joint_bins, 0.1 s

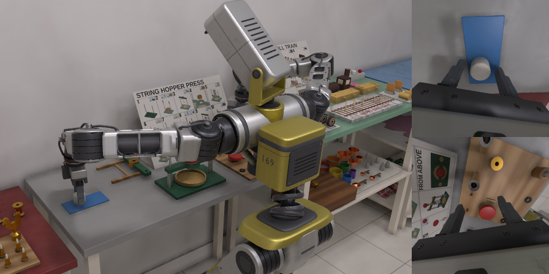R joints 113 57 -116 117 -82 78 116, 390 -239 119, 0 0 -100, -86 -50 0, 68. L joints 104 71 -123 91 95 -70 93, 427 433 30, -1 0 -100, -97 26 0, 62. Torso joints 326. Base. Camera -841 935 854, 71 -57 -42, -62 -79 3

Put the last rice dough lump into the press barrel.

128 128 128 128 128 128 128 157 128 128 128 128 128 128 128 144 128 128 128 128
